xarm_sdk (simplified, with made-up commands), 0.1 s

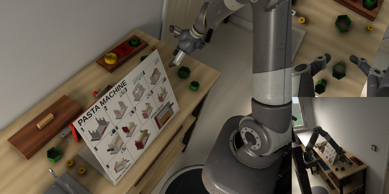R 484 -316 98, 37 5 -93, 23 -97 4, 51, tips 0 -38 176, 30 124 157, 0 36 178, -30 125 157. Base. Camera 199 518 915, 27 -55 -79, -86 -50 5
arm.set_servo_cartesian([484.4, -316.2, 98.0, 177.5, -21.9, 14.4])
arm.set_gripper_position(283)
arm.move_thumb(0.0, -38.3, 176.1)
arm.move_index(30.3, 124.3, 156.8)
arm.move_middle(0.0, 35.8, 178.0)
arm.move_ring(-30.3, 124.6, 156.9)
base.move(0.0, 0.0, 0.0)

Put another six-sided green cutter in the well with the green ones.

arm.set_servo_cartesian([433.5, -303.9, 95.8, 178.1, -20.0, 13.2])
arm.set_gripper_position(284)
arm.move_thumb(0.0, -38.4, 176.0)
arm.move_index(30.3, 124.3, 156.7)
arm.move_middle(0.0, 35.9, 177.9)
arm.move_ring(-30.3, 124.6, 156.8)
base.move(0.1, 0.0, 0.0)
